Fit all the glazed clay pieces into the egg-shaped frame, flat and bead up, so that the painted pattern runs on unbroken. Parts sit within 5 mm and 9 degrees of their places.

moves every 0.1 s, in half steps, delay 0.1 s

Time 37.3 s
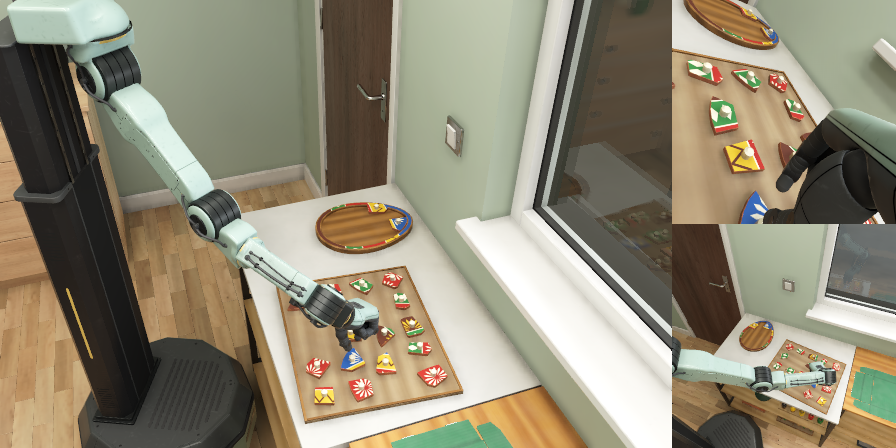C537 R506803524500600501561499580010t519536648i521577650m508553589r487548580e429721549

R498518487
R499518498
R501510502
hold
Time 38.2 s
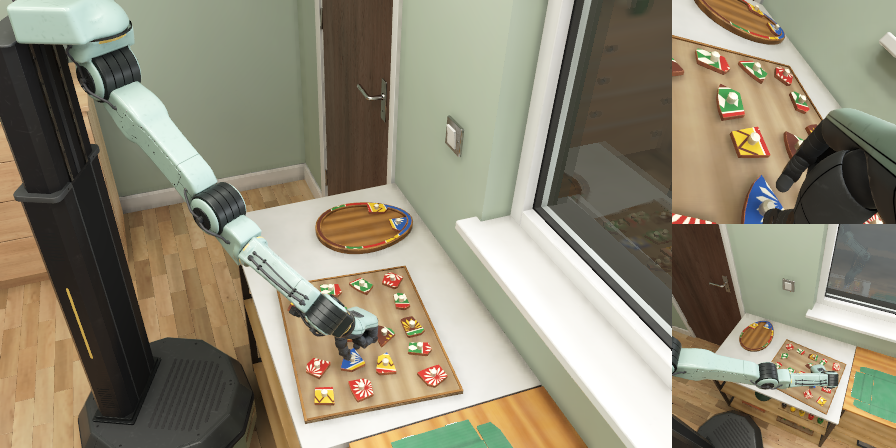C537 R506806522500600500560500580010t519536648i521577650m508553589r487548580e431716546

Re492530506
Re490538507
Re490540507
Re490544507
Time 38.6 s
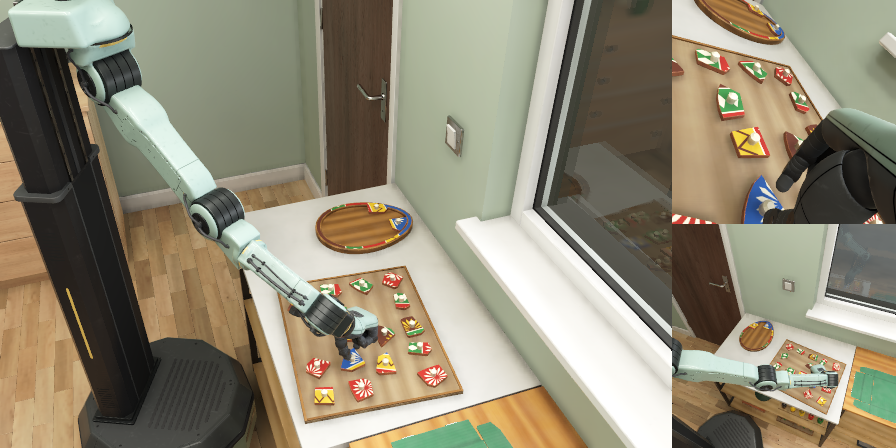C537 R506806522500600500560500580010t519536648i521577650m508553589r487548580e429724548

Re492546506
Re494548505
R500498500e494548505
Re496546504
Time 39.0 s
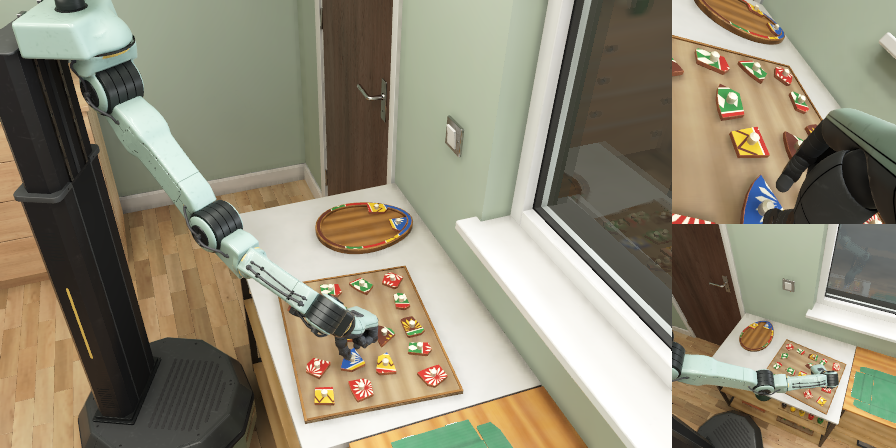C537 R506806522500600500560500580010t519536648i521577650m508553589r487548580e427734550

Re496542502
Re498540501
Re500540500
Re500540500
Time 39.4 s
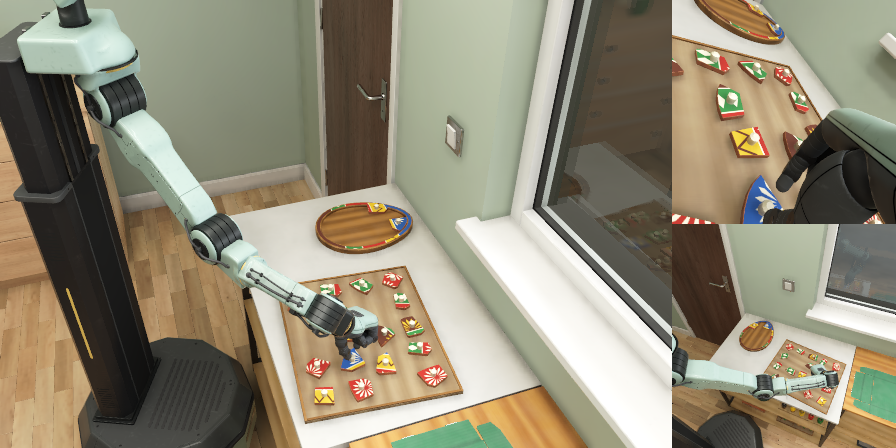C537 R506805522500600500560500580010t519536648i521577650m508553589r487548580e426744550

Re502538499
Re502536499
Re502536499
Re503536496
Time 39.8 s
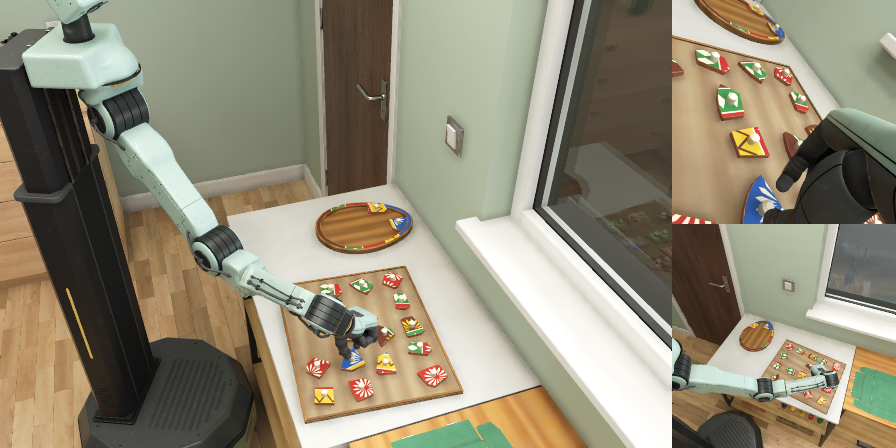C537 R506806522500600500560500580010t519536648i521577650m508553589r487548580e426752550

R500502500e503536496
Re504534496
R500500500500498500500e504530496
Re504522496
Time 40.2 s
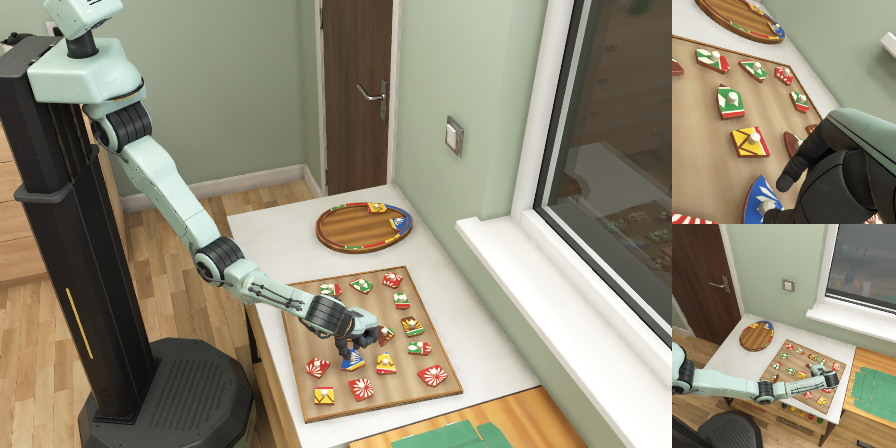C537 R506806522500600500560500580010t519536648i521577650m508553589r487548580e427760550

Re504516498
hold
Re502506499
hold
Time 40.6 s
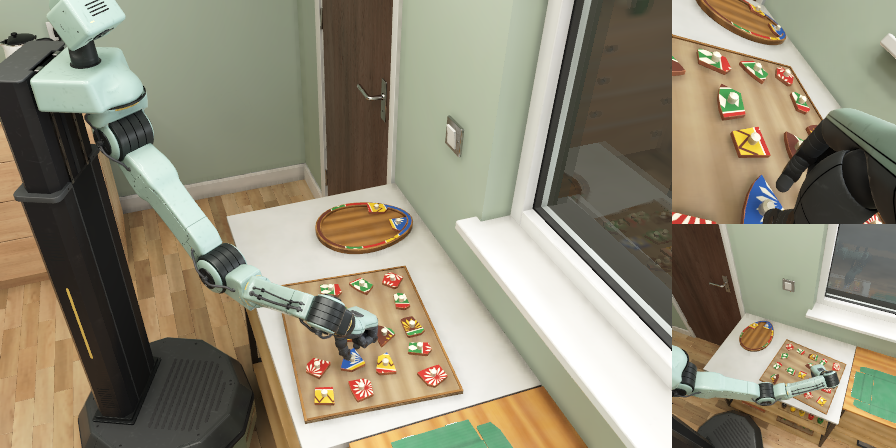C537 R506806522500600500559500580010t519536648i521577650m508553589r487548580e427763550

hold
hold
hold
R500504500500498500500
R501508502500494500500
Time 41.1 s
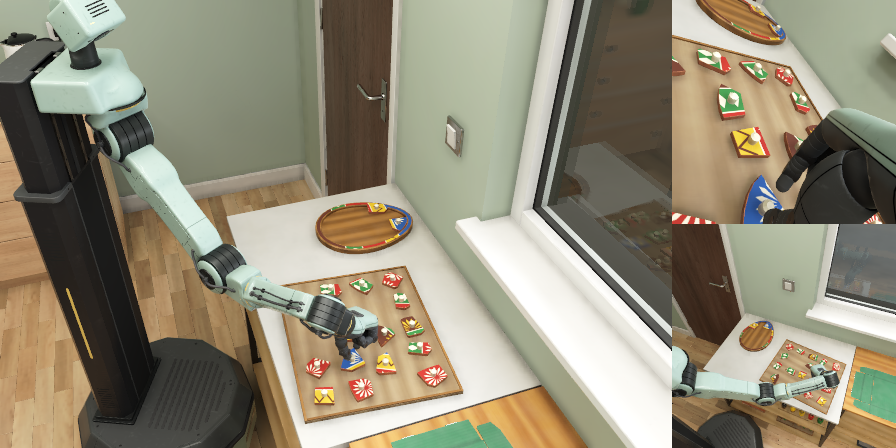C537 R506806522500600500559500581010t519536648i521577650m508553589r487548580e428763549

R501510502500490500500
R500510500500486500500
R500510500500486500500
R500508500500488500500
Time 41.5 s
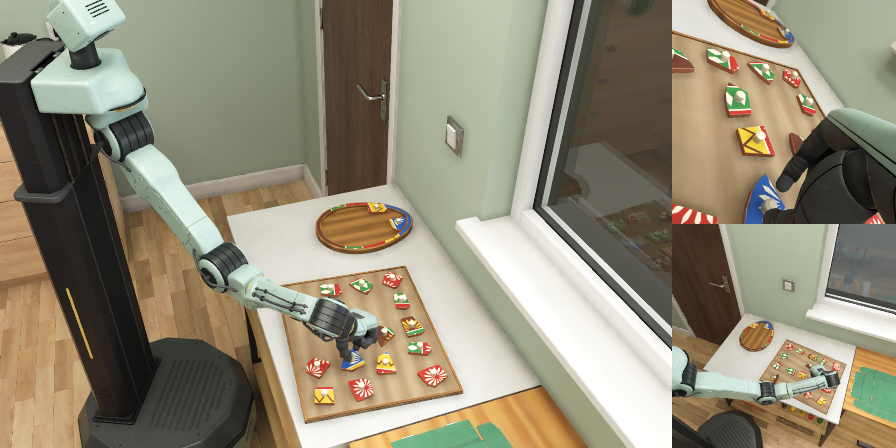C537 R506808522500600500552500585010t519536648i521577650m508553589r487548580e430760548

R500510500500488500500
R500510500500488500500
R500510500500488500500
R500508500500488500500
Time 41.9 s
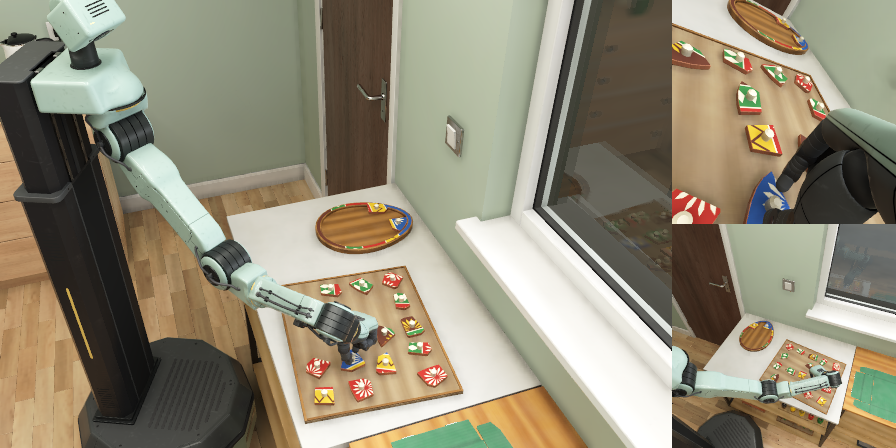C537 R506810522500600500544500590010t519536648i521577650m508553589r487548580e432757547

R500508500500490500500
hold
hold
Ri500499500
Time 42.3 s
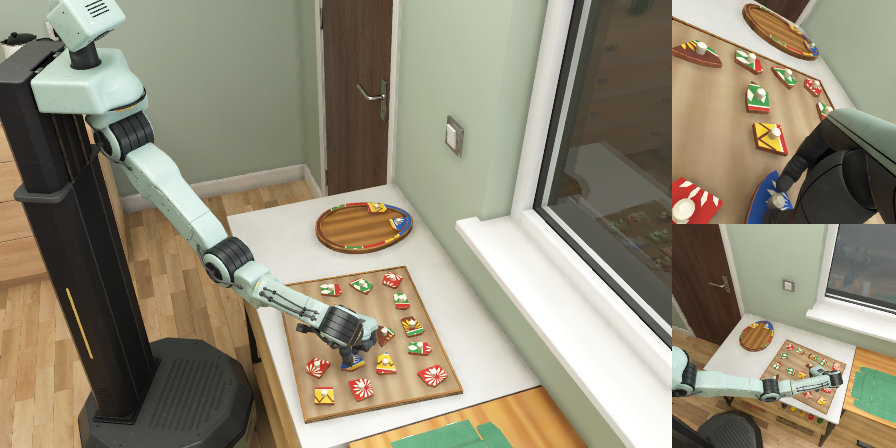C537 R506811522500600500539500592010t519536648i521577650m508553589r487548580e433755547

Rt500504500i500495500
hold
Ri500495500
Rt500503500i501495500
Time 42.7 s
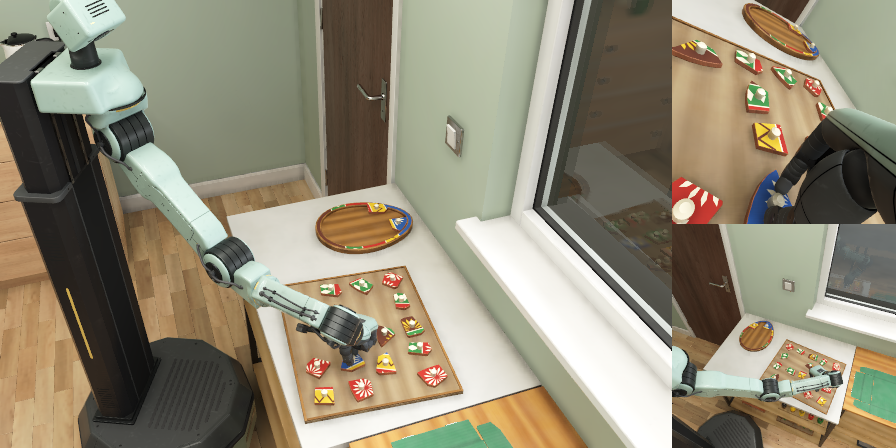C537 R506811522500600500539500592005t519539648i521572650m508553589r487548580e433755547

Rt500499500i500498500
Rt501503499i501496498r500500499
Rt501507498i501493497m500500496r500500497
R500498500t501510497i501491497r500500496
R500478500m500500496
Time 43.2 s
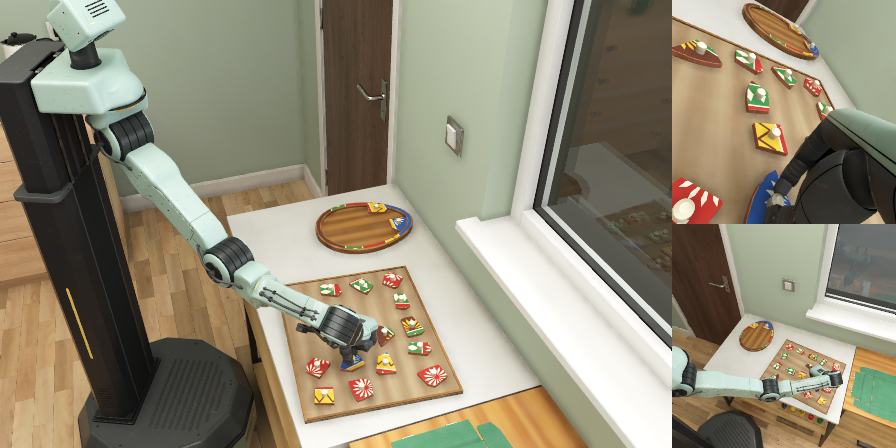C537 R506811522500600500539500592003t520540648i522570650m508553586r487548577e433755547

R501458502m500500496r500500497
R502452513500504500500m500500496r500500497
R506458526500508500500m500500496r500500497
R513470547500516500500m500500496r500501497
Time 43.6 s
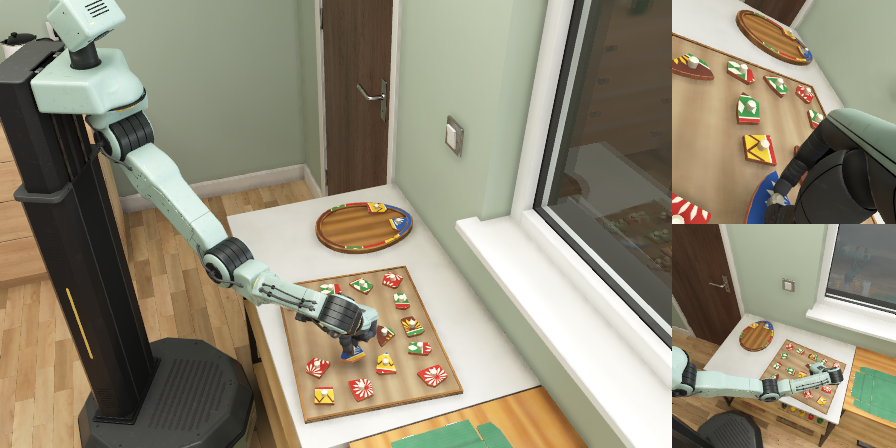C537 R507802525500600500542500591002t520540648i521570650m508553582r487548573e432757548

R517480570500524500500r500501497
R522488592500532500500m500500497r500501497
R526492605502538499500m500500497r500501497
R528494614503540501500
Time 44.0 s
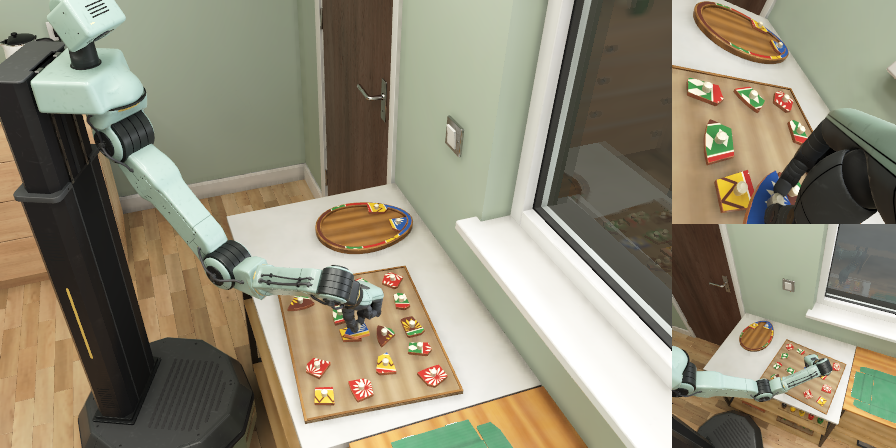C537 R511799543500600499562500579002t520540648i521570650m508553578r487550569e429770561

R529494615503542501500
R527494616502542499500m500501499r500502499
R527496616500542500500
R528496618500542500500
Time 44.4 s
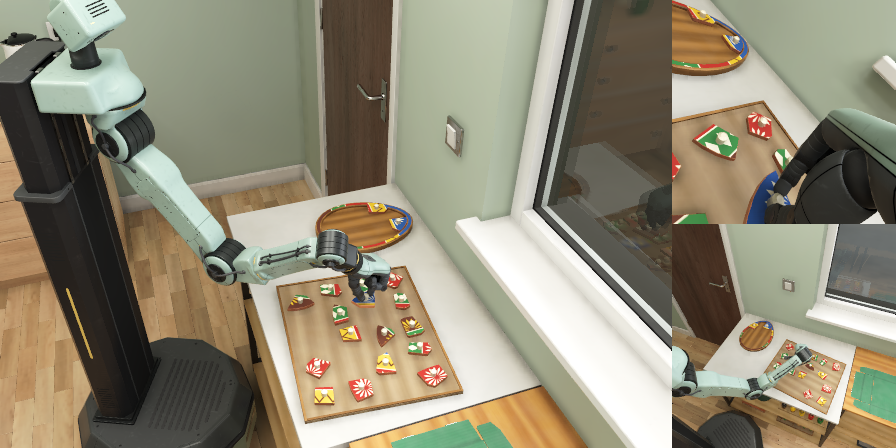C537 R518797569500600500584501555003t520540648i521570650m508554576r487552567e425779577

R530496617502540499500
R529498615502540499500
R527498616500542500500
R527498616499542498500
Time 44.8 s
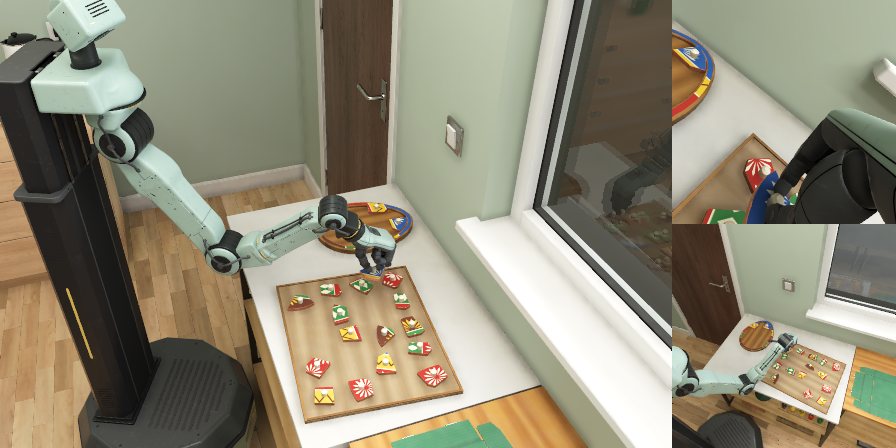C537 R524797595499600500597501526003t520540648i521570650m508554576r487552567e423783593

R530500617499542498500
R530502617502542499500
R529502615502542499500
R529502615499542498500
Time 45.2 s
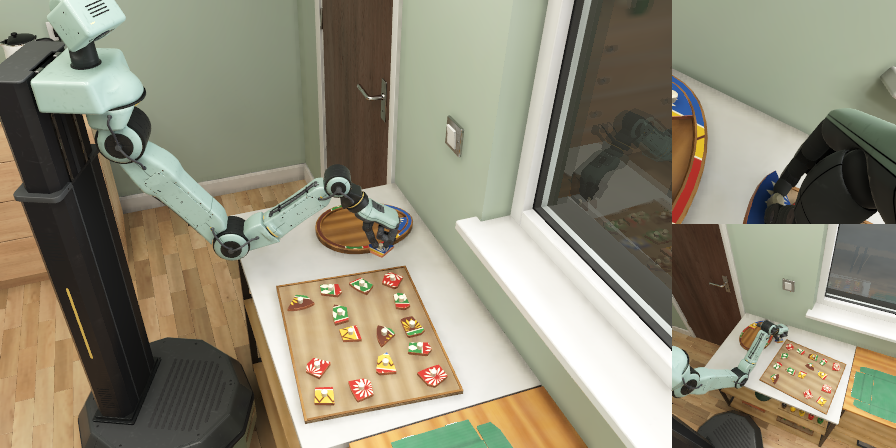C537 R531797621500600500600500494003t520540648i521570650m508554576r487552567e426781608

R527504616499542498500
R528504618500542500500
R527506616500540500500
R525506604502536499500
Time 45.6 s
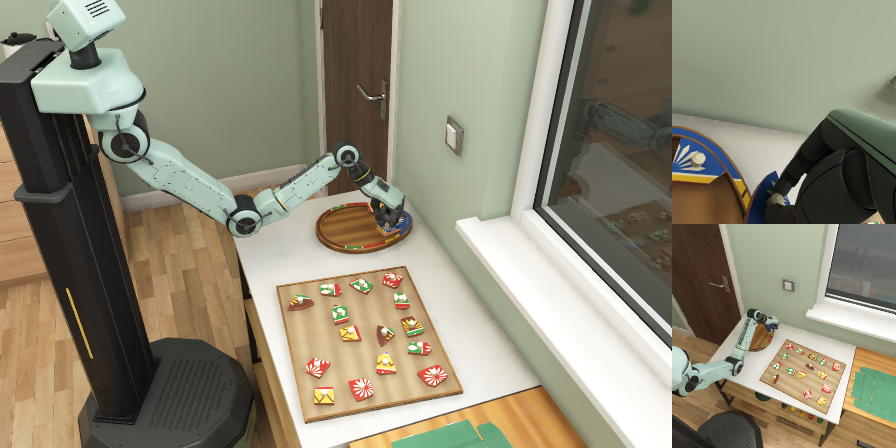C537 R537798646499600500593500463003t520540648i521570650m508554576r487552567e433773625

R523504589501534497500
R521502581499530498500
R516504572500526500500
R516504563502522499500
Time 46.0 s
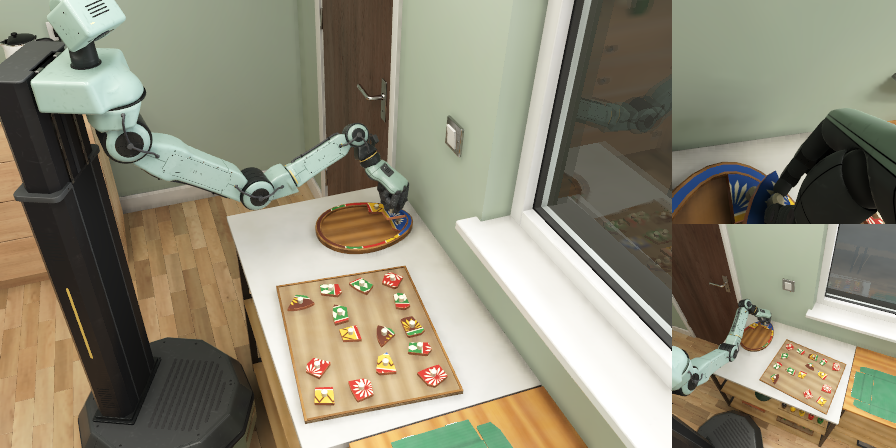C537 R541800665500600499581500442003t520540648i521570650m508554576r487552567e440759639

R514504554502518499500
R508510538500514500500
R505520524500510500500
R504534512
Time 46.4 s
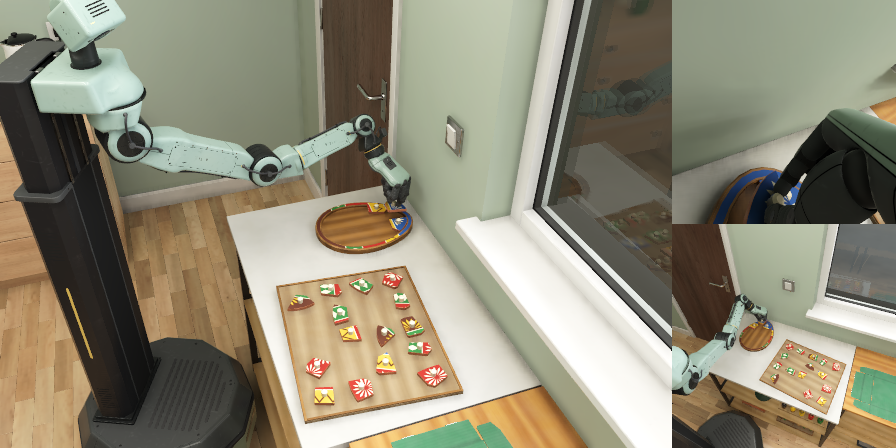C537 R543802674499600499574500433003t520540648i521570650m508554576r487552567e445747647

R502536504
R499522498
hold
R500500500
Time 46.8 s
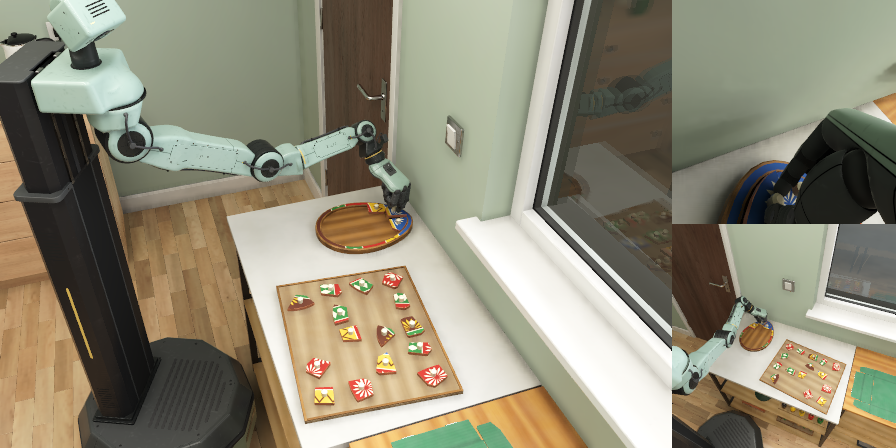C537 R544807674500600500574500433003t520540648i521570650m508554576r487552567e445746647

hold
hold
hold
R500500500502498499500
R500502500502496499500
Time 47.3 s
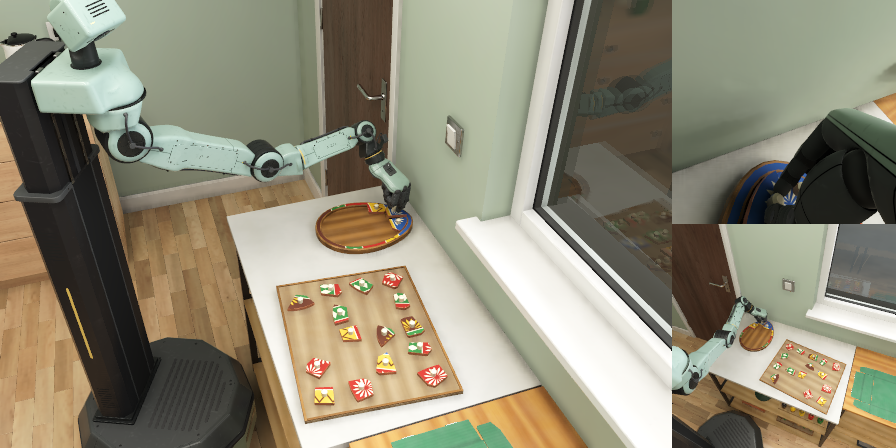C537 R544808674500600500574500433003t520540648i521570650m508554576r487552567e445747647

R500506500
R501506502
R500506500
R497506499
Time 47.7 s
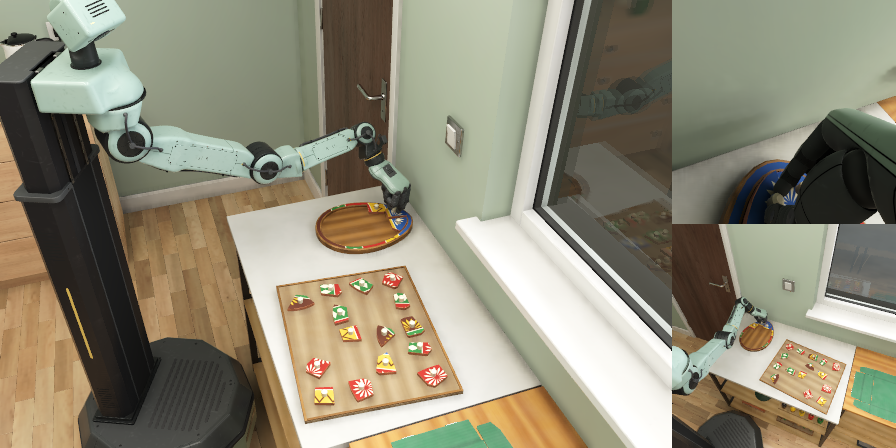C537 R544809675500600501575500434003t520540648i521570650m508554576r487552567e444748646

R497508499
R500508500
R500504500
hold
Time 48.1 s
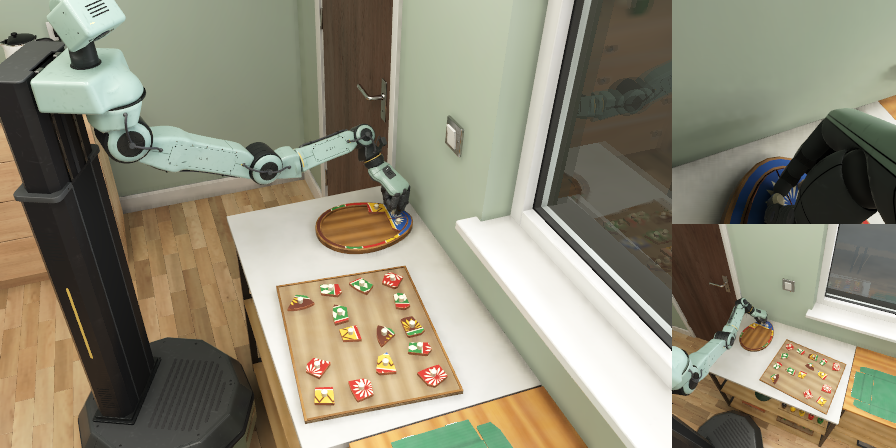C537 R543811674500600501575500434003t519540648i521570650m508554576r487552567e444748646

hold
Rt500507499i501493498
Rt500503499i500497499
Rt500500499i500501500
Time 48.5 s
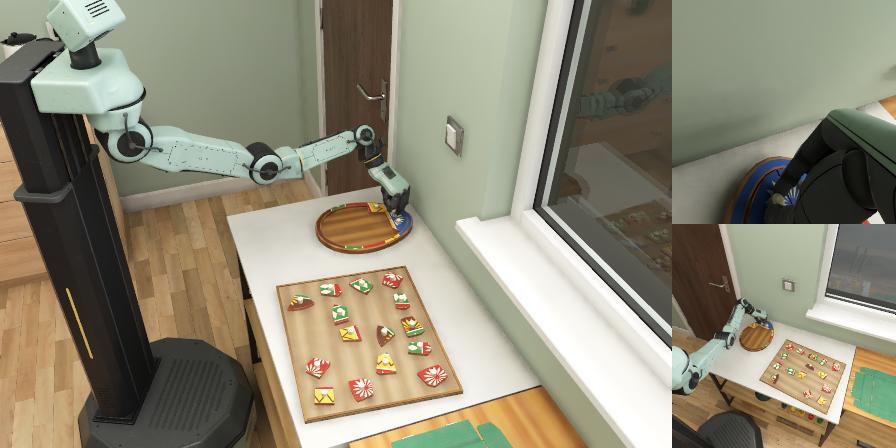C537 R543810674500600501575500434003t519540648i521570650m508554576r487552567e444748646

Rt500499500
Ri500501500
Rt500499500i500501500
Rt500498500i499502500
hold
Ri499504500m500500502r500499502
Rm500498505r500497507
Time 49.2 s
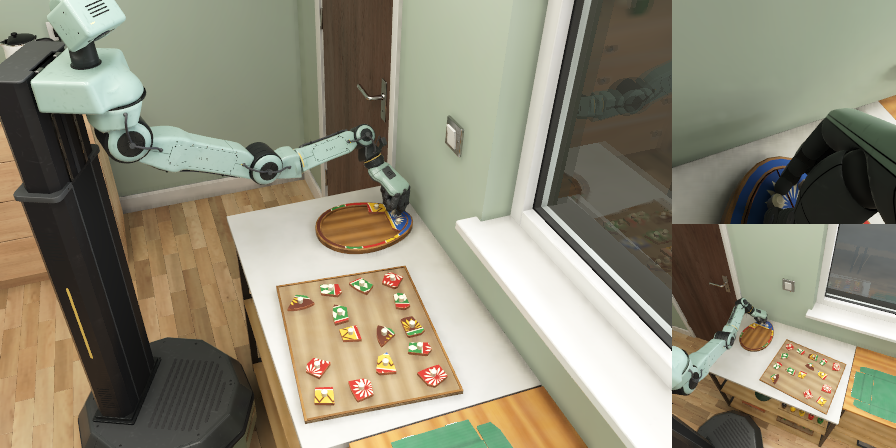C537 R543810674500600501575500434008t519537648i521573650m508554576r487552567e444748646

Rm500498509r500497508
R500486500m500499505r500498508
R500468500i500501500m500500503r500499505
R497464490500502500500m500500503r500500504
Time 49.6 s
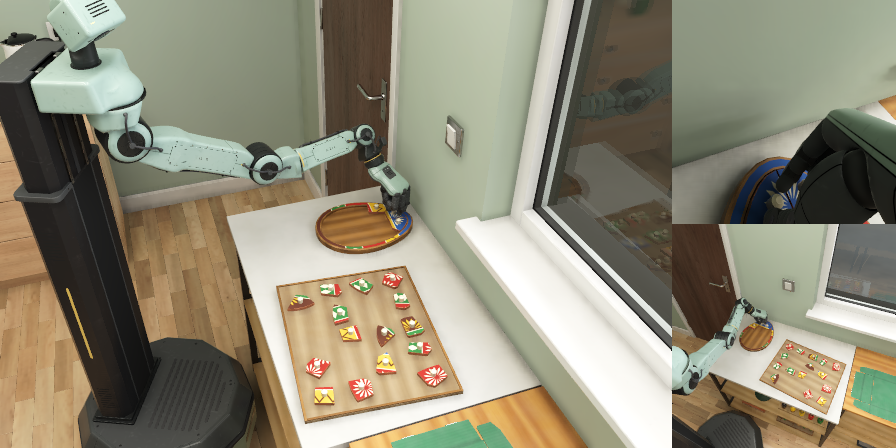C537 R543808674500600501575500434009t519536648i521576650m508552583r487548577e444748646

R493470477498504501500
R486478454498508501500m500500503
R480482429500514500500m500500503
R473488406500518500500
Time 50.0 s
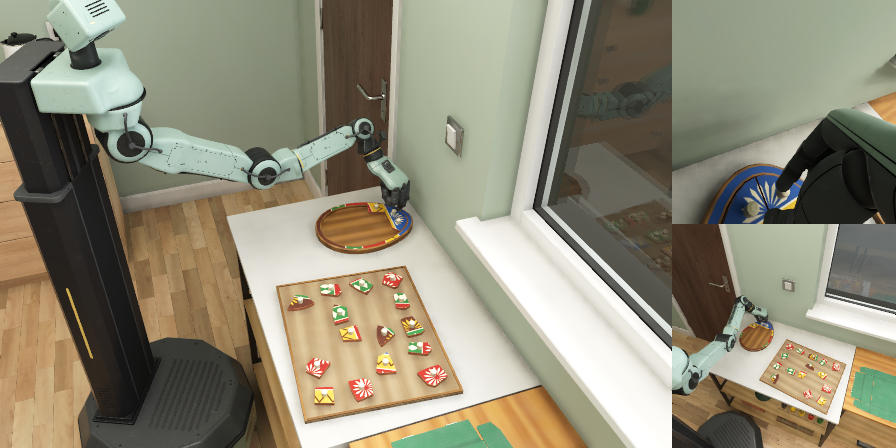C537 R541802667500600500572500431009t519536648i521577650m508552587r487549580e441756641

R468490388500520500500m500501502
R464492379498522501500
R463494378499524503500
R464496379499524503500
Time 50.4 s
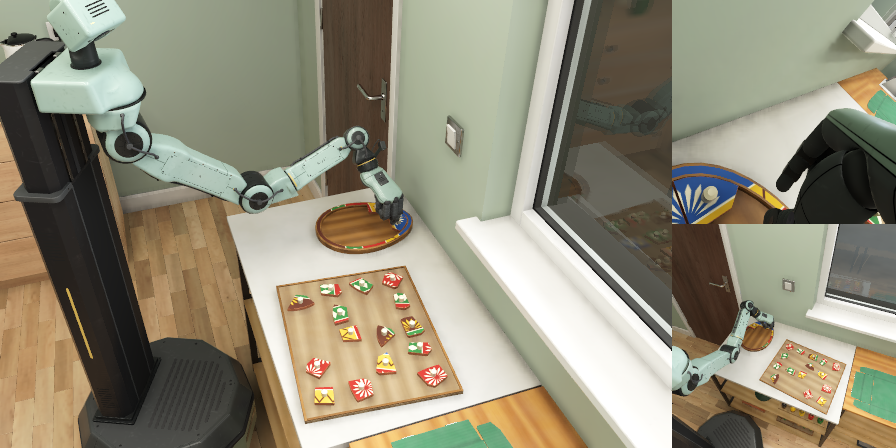C537 R534800643501600500561500420010t519536648i521577650m508553589r487549580e436768629

R466496378498524501500
R466498378498524501500
R466500378498522501500
R463500378498522501500
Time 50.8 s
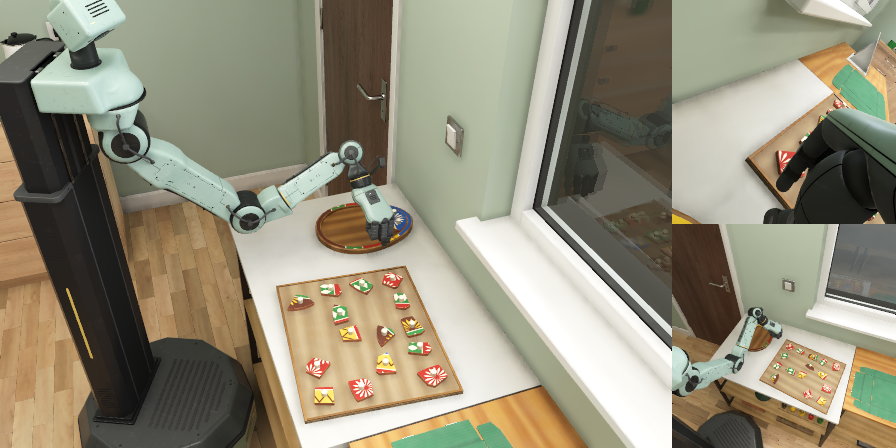C537 R526799617501600501546500411010t519536648i521577650m508553589r487549580e431776618

R463502378499524503500
R466504378499524503500
R466506378498524501500
R466506378498522501500
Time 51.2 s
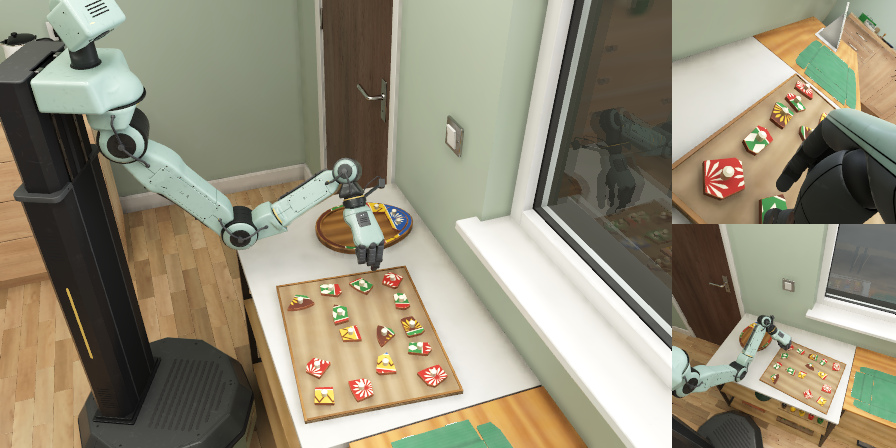C537 R518799590500600501529501404010t519536648i521577650m508553589r487549580e428780607

R464506379498522501500
R465508381498522501500
R465508381498522501500
R469508395498520501500
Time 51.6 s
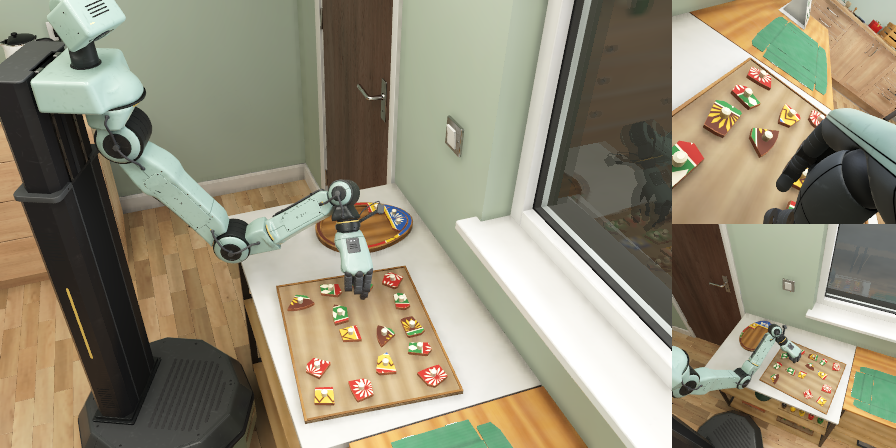C537 R511801563500600501513501401010t519536648i521577650m508553589r487549580e425782596

R474508412500518500500
R482508437497514499500
R489510461497508499500
R493516481
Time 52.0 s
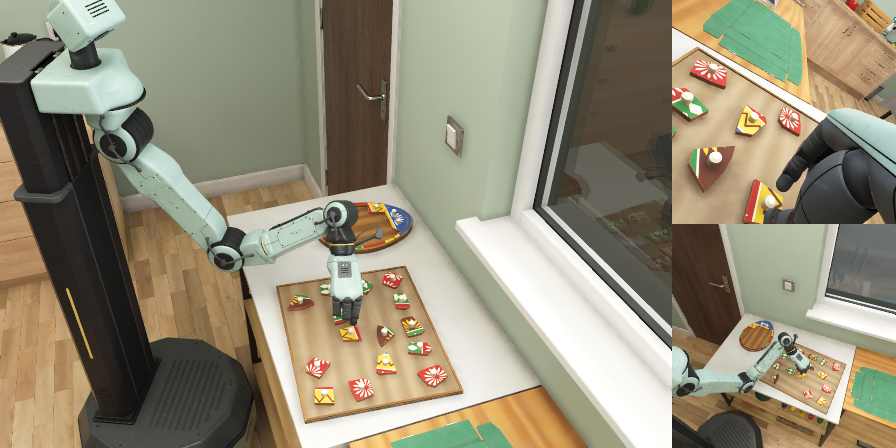C537 R506803546501600500501500400010t519536648i521577650m508553589r487549580e424782590

R497520495
R500516500
hold
hold
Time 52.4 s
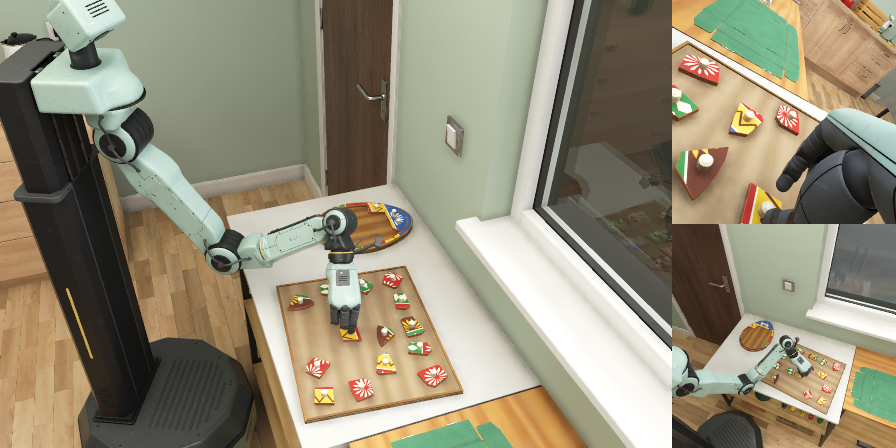C537 R505806544501600500500500400010t519536648i521577650m508553589r487549580e423783590

hold
R500502500
R500506500
R501510502
R499510503
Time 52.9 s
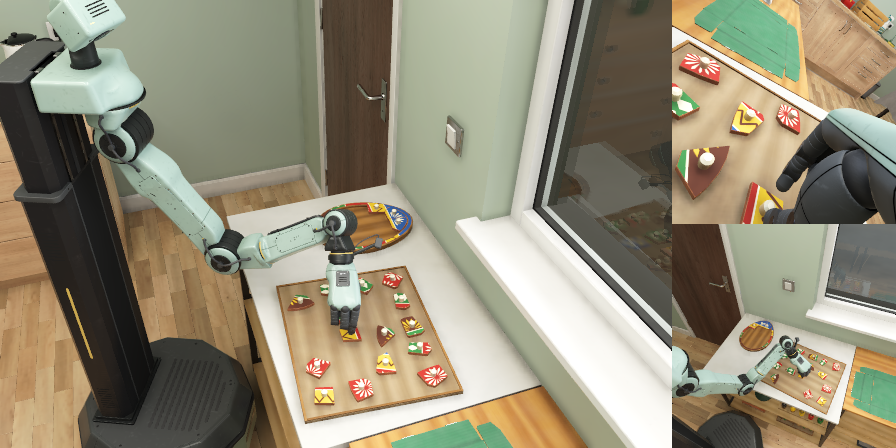C537 R505807544500600500500500400010t519536648i521577650m508553589r487549580e422783590

R499510503
R500510500
R500512500
R500512500
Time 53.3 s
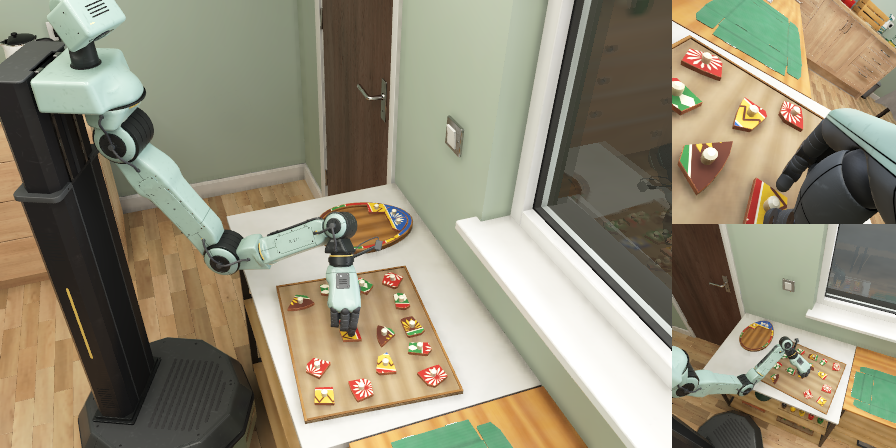C537 R505809545501600500501500400010t519536648i521577650m508553589r487549580e421784590

R500510500
hold
hold
Rt501499501
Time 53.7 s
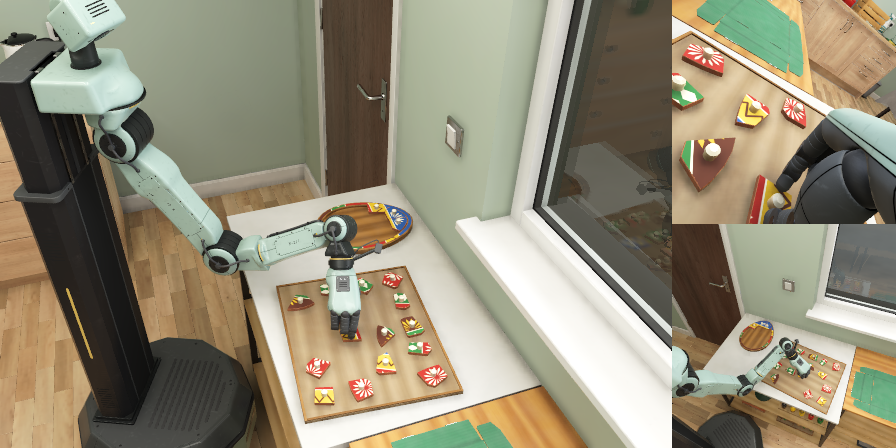C537 R505811545501600500500500400010t519536648i521577650m508553589r487549580e421784590

Rt500502500i500496500
Rt500504500i500495500
Rt500505500i501495500
Rt500504500i501495500
Rt500504500i501495500
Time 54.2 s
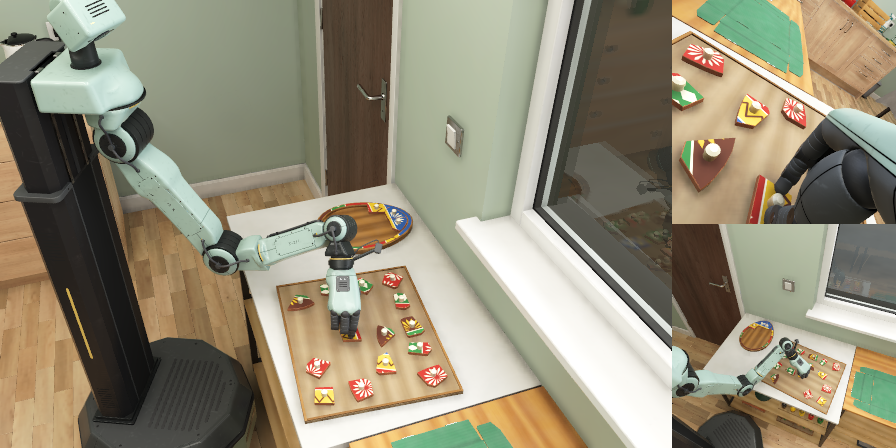C537 R505811545501600500500500400004t519540649i521572650m508553589r487549580e421784590

Rt500501499i500498499
Rt501505498i501495498m500500498r500500498
Rt501509497i501491497m500499496r500500496
R500486500t501510497i501491497
R500464500i501491497m500500496r500500496
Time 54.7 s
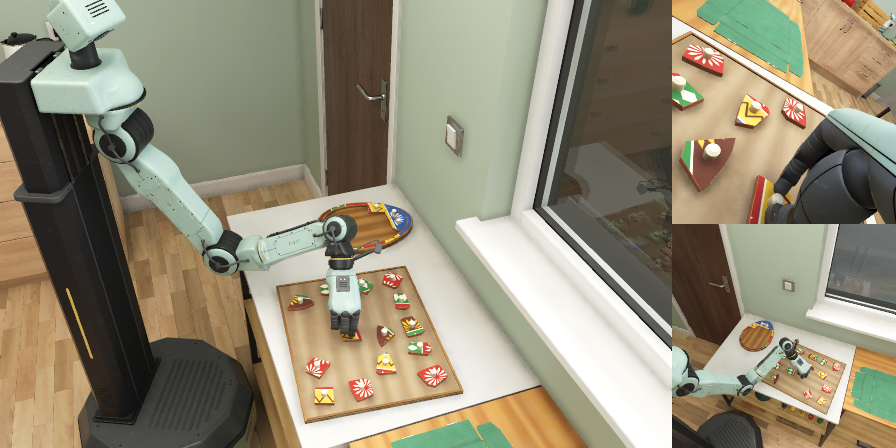C537 R505811545500600500500500400002t520541648i522570650m508552586r487549577e421784590

R501452506501496502500m500500496r500500497
R504456516501490502500m500500496r500500497
R508466534500478500500m500500496r500501497
R511478553500462500500
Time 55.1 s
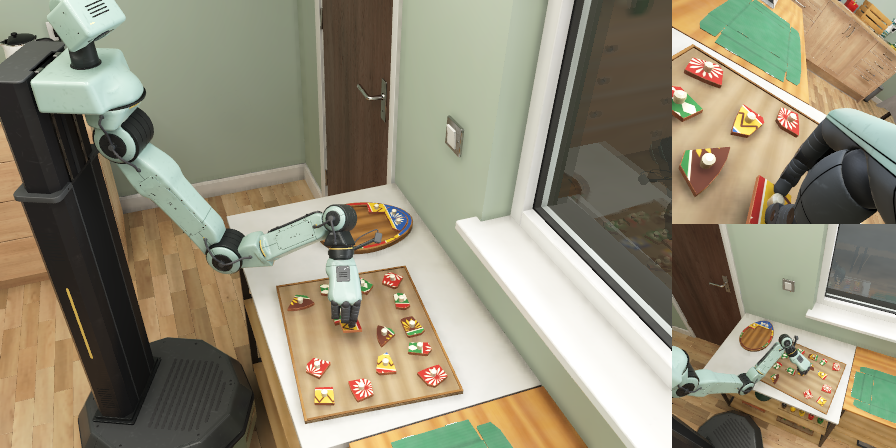C537 R506802547500600500506500400001t519541648i521570650m508552582r487549573e423783591

R514486572500448500500m500500496r500501497
R516490586500438500500
R518492594500434500500m500501497r500501497
R518494598500432500500
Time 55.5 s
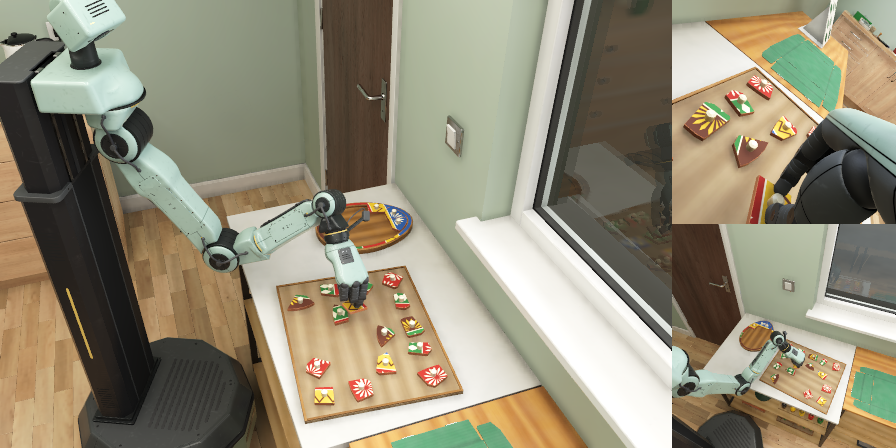C537 R509798564500600500546500411002t519541648i521570650m508553577r487550570e418787597

R518494598502432499500
R519494596502432499500
R520494597502430499500
R520498597502430499500
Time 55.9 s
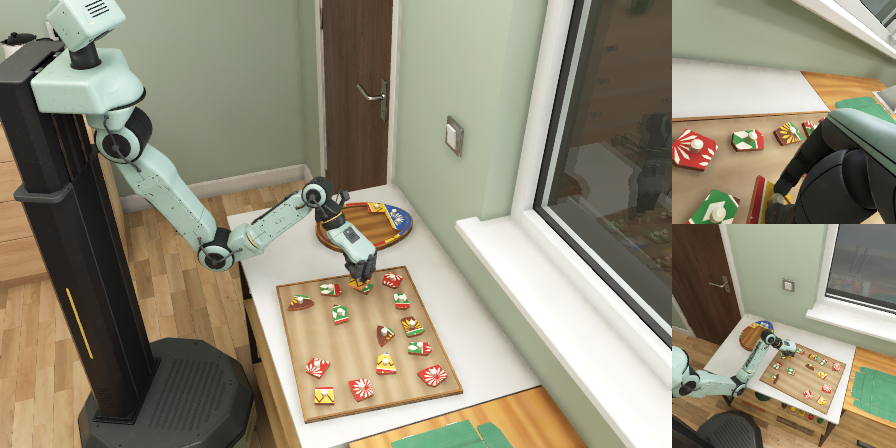C537 R513797585500600499584500446002t519541648i521570650m508554576r487551568e414788600

R519498596502432499500
R519498596503432501500
R520498597503430501500
R520502597504430500500
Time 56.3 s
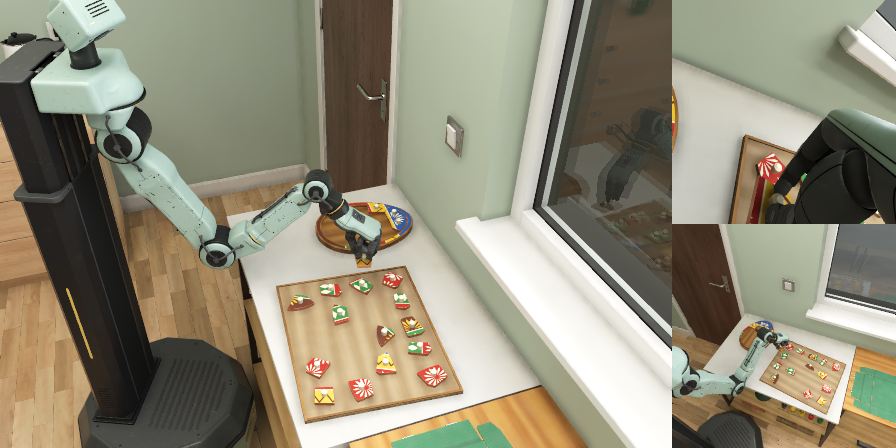C537 R517797607500600499600500496002t519541648i521570650m508554576r487551568e417787602

R520502597504432500500
R520502597502432499500
R520502597502432499500
R520504597503430501500
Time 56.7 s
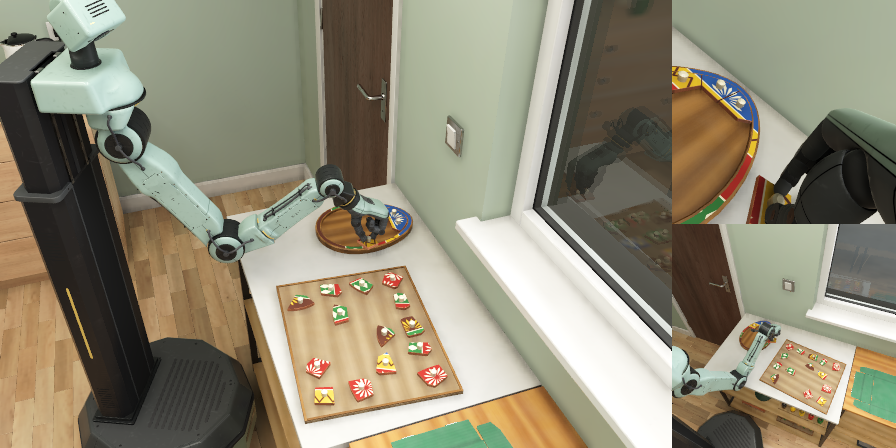C537 R521797628500600499589501547002t519541648i521570650m508554576r487551568e424782605

R519506596503430501500
R519506596503432501500
R519506591503436501500
R517504583503442501500
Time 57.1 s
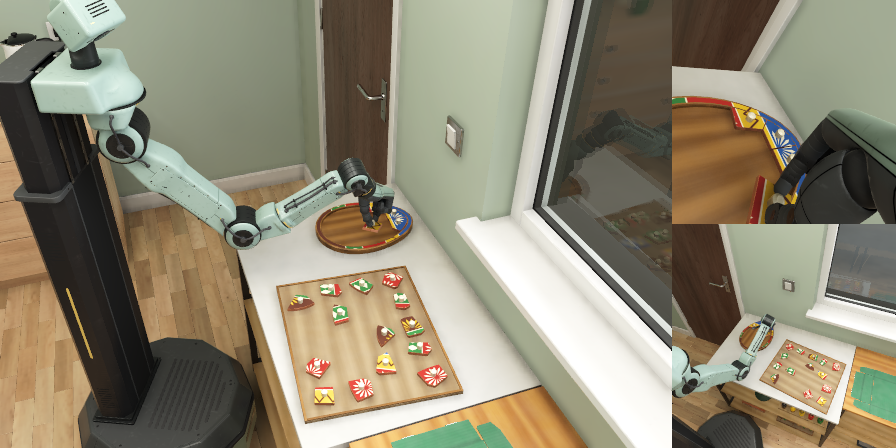C537 R526798650500600499553501585002t519541648i521570650m508554576r487551568e437772611

R516504577503446501500
R514504567502452499500
R512504559502458499500
R509508545502468499500
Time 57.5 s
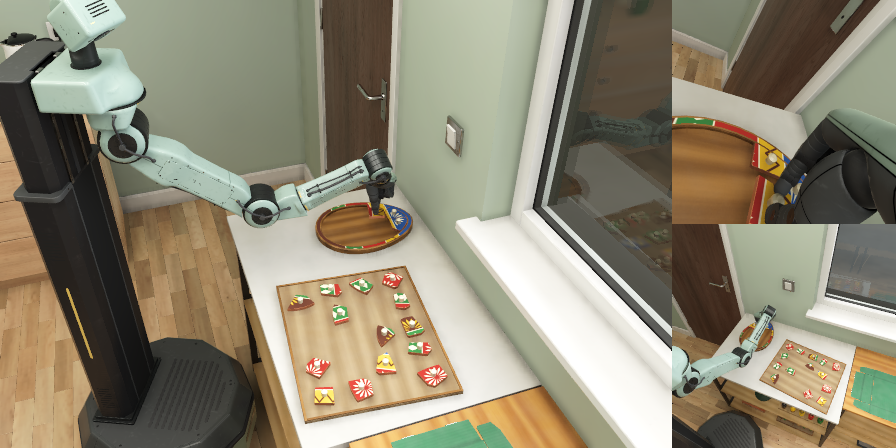C537 R529800666500600499516501599002t519541648i521570650m508554576r487551568e448758618

R505514529502480499500
R503528514500490500500
R500540504500496500500
R500530500
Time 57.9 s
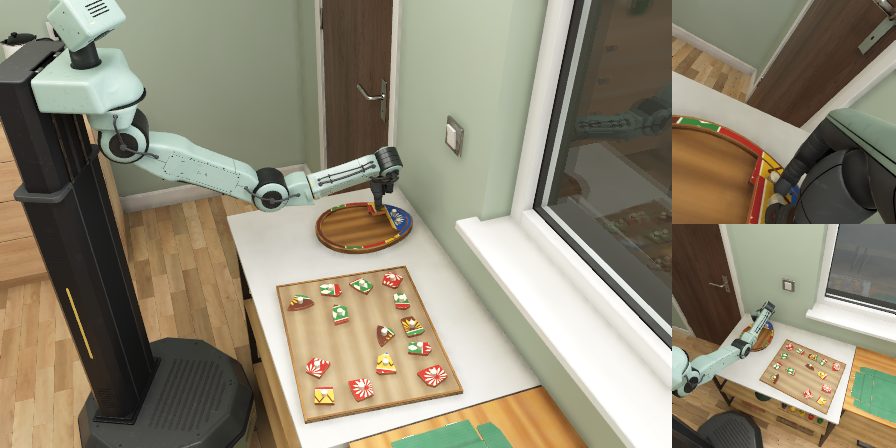C537 R530805672500600499502501600002t519541648i521570650m508554576r487551568e451753621

hold
hold
hold
hold
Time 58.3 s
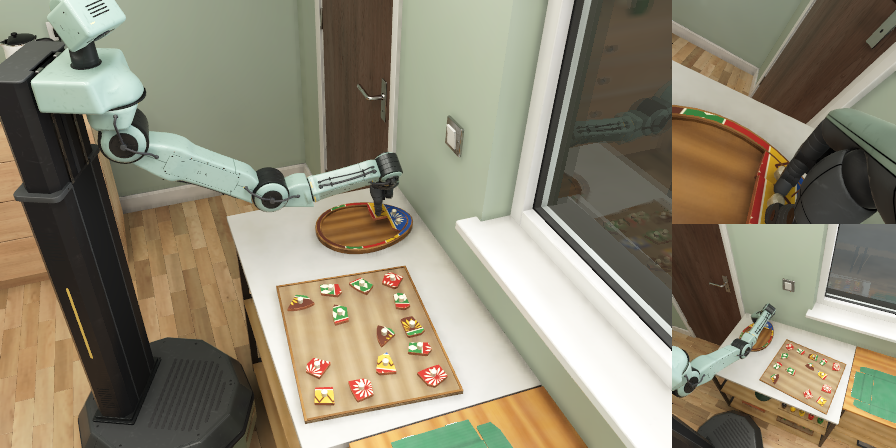C537 R530807672500600500502500600002t519541648i521570650m508554576r487551568e451754621

R502502499
R503502501
R503502501500502500500
R501504502
